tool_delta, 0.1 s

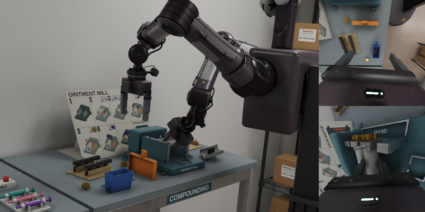R 70 470 1802, -48 74 47, 53 67 -52, 39. L -64 298 1536, 0 100 0, 67 0 -75, 110. Base. Camera 549, 1 17 99, 100 -8 0

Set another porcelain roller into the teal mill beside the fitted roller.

R499500500501500500511 L500500500500500500500 B500500500
